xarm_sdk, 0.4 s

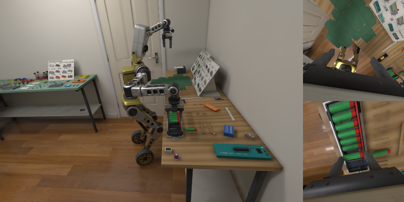R 127 -645 67, -1 0 -100, 94 -35 -1, 64. L 358 80 408, 0 0 -100, 21 -98 0, 110. Base. Camera -164 -1367 612, 18 87 -46, 96 -25 -9
right.set_servo_cartesian([126.7, -645.0, 67.4, -179.6, 0.0, 69.4])
right.set_gripper_position(493)
left.set_servo_cartesian([357.6, 79.8, 408.0, -179.8, 0.0, 12.0])
left.set_gripper_position(850)
base.move(0.0, 0.0, 0.0)

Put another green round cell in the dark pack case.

right.set_servo_cartesian([126.8, -645.0, 49.7, -179.7, -0.1, 69.4])
right.set_gripper_position(416)
left.set_servo_cartesian([357.6, 79.9, 408.0, -179.8, 0.0, 12.0])
